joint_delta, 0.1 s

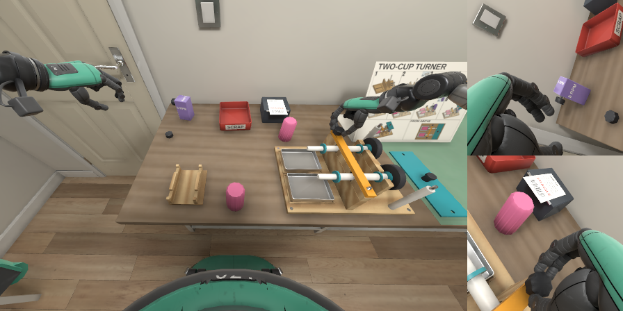R joints 77 80 -75 101 91 -51 -7, 519 -359 138, 0 0 -100, 90 44 0, 23, tips 15 27 124, 24 66 125, 7 66 125, -10 40 59, -21 40 54. L joints 46 91 -36 113 98 -40 -30, 520 350 242, 41 7 -91, -68 69 -25, 32, tips 15 -23 124, 23 -70 125, 6 -70 125, -10 -40 66, -22 -39 59. Torso joints 267. Base. Head 0 46. Camera 123 1 494, 62 0 -78, 0 -100 0

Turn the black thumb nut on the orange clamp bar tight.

R500505495580268459890485t502513496i499493498m499492497r500501499l500501499 L500500500501498499502501t500500500i500500500m500501500r500500500l500500500 B500500500
